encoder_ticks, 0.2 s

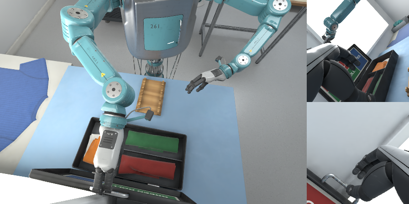R joints 108 25 -111 54 39 -49 80, 775 -300 1238, 53 -21 -82, 76 -31 57, 26, tips 15 27 124, 21 68 125, 4 68 125. L joints 93 52 -110 104 0 20 76, 467 71 1078, 16 -57 -81, -21 78 -59, 70, tips 15 -5 124, 21 -89 125, 4 -89 126. Torso joints 391. Base. Camera 802 -209 1683, -45 12 -89, 20 98 3
3274,2327,790,2663,2491,1489,2959,26,15,27,124,21,68,125,4,68,125,3101,2635,792,3235,2053,2272,2917,70,15,-5,124,21,-89,125,4,-89,126,391,0,0,2048

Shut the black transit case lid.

3249,2308,793,2610,2487,1520,2952,26,15,28,123,21,67,125,4,68,125,3101,2635,792,3234,2053,2273,2917,69,15,-5,124,21,-89,125,4,-89,126,391,0,0,2048
